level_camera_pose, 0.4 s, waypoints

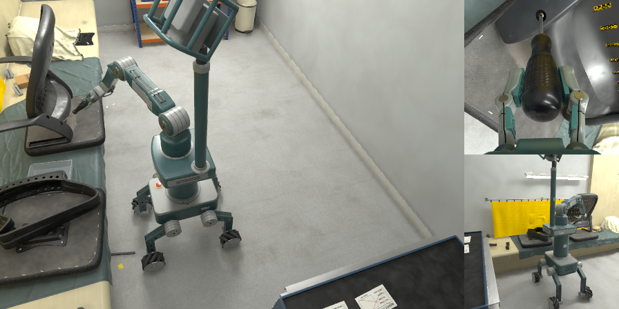R -774 1235 1387, -76 59 -26, -64 -72 25, 31. Base. Camera 1569, 7 75 65, 100 -9 0
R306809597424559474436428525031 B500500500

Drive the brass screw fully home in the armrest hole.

R306809597424560474446465576000
